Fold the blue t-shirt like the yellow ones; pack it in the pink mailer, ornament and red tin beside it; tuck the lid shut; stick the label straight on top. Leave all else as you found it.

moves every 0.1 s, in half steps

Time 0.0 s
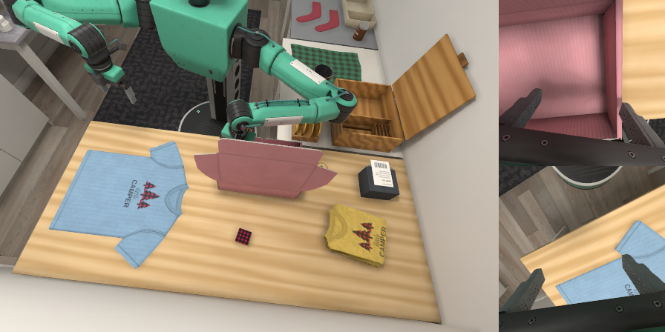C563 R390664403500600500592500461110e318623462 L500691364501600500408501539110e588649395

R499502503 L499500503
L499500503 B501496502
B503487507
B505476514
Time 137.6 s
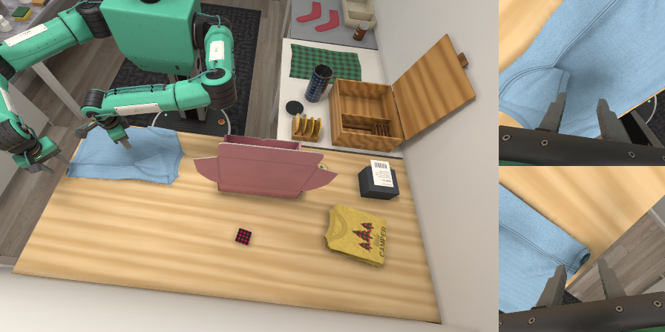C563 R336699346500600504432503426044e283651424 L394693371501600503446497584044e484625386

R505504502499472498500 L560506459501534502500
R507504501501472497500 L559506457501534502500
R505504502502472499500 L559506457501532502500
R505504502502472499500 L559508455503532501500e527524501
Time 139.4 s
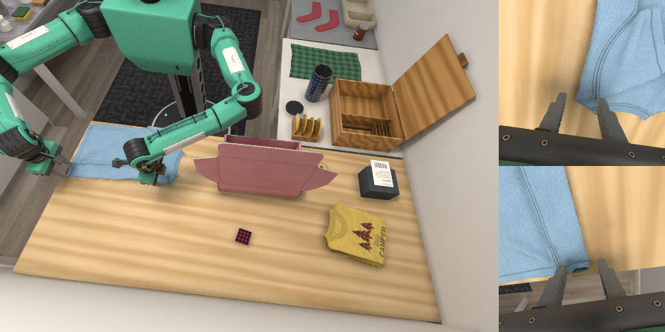C563 R338704345501600507489507401044e285653422 L427703339500600507511493599044e506638388

L499500503
hold
hold
hold
R501504502 L502506504
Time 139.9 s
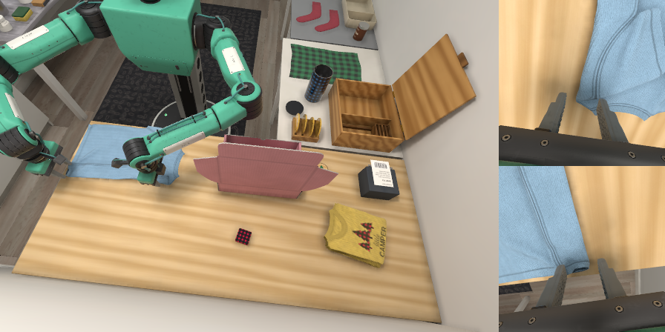C563 R338704345501600507489507401044e285653422 L427703339500600507511493599044e506638388

R499510503 L502512504
R499516503 L502518504e476514491
R497522503 L502522504
R495528503 L503526505
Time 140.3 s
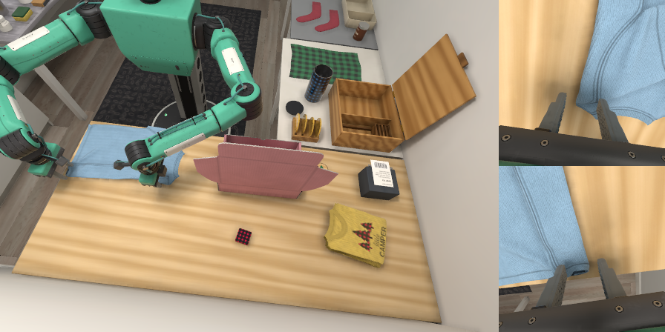C563 R338708345501600507489507401044e285654422 L427707340500600507511493599044e506639388

R495530503 L504530505
R496528502 L504528505
R497524503 L503524505
R499520503 L502520504
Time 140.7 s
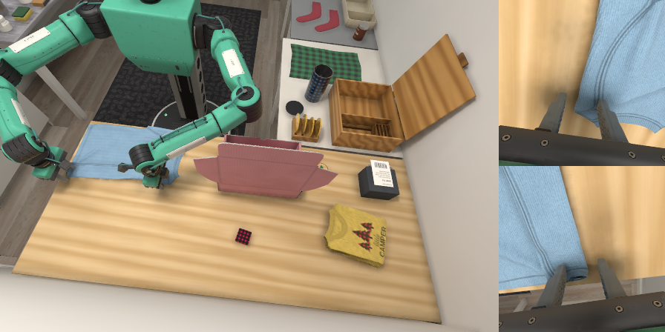C563 R337714345501600507489507401044e284657422 L428713340500600507511493599044e506642387

R499514503 L502514504
R501506502
hold
L501500502
hold
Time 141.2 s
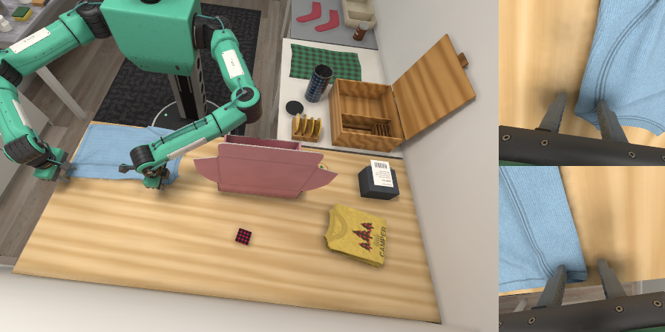C563 R336715345501600507489507401044e284658423 L428714340500600507511493599044e506643387

hold
R502504504 L502504504
R502506504 L502506504
R502508504 L502508504
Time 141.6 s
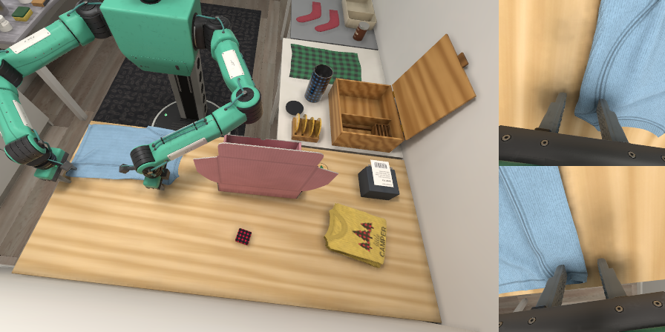C563 R337716345501600507489507401044e284658423 L428715340500600507511493599044e506643387

R501508502 L501508502
R501508502 L502510504
R502508504 L502510504
R502510504 L502510504
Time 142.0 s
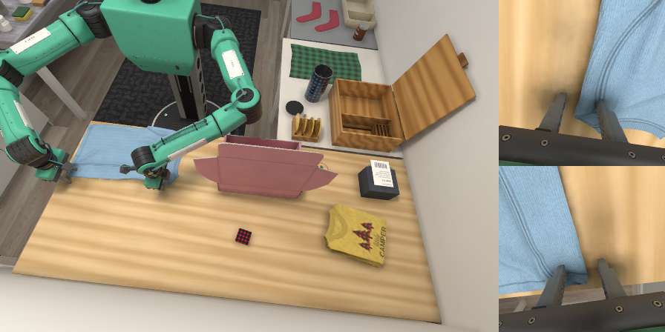C563 R337717345501600507489507401044e284658423 L428716340500600507511493599044e506644387

R500510504500500500493 L500510504500500500494
R501508506 L501510506
R502508508500500500492 L502508508500500500492
R502508510 L502508510
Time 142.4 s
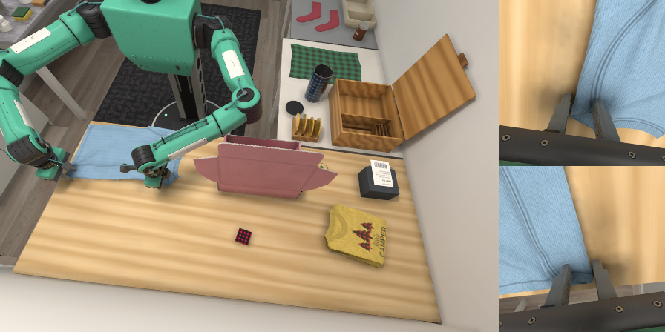C563 R337717346501600507489507401030e284658423 L428716341500600507511493599031e507644387

R501508511500500500493 L502508510500500500492
R501508513 L501508513
R501508511500500500490 L501508511499500498490
R501508513500500500490 L501508513499500498490
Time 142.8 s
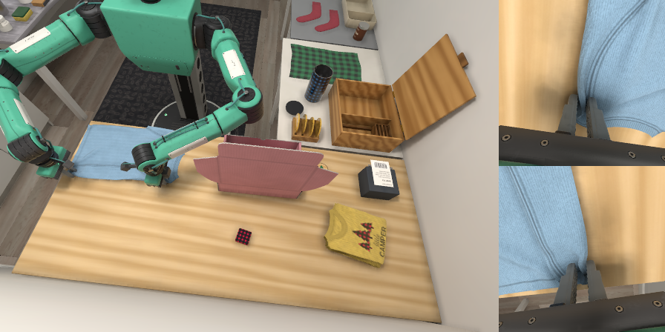C563 R337717348501600507489507401014e283658424 L428716343501600507511493599013e507644388

R501508511500500500494 L502508510500500500495
R501508513 L503508512
R501508511 L501508513
R501508513 L501506513
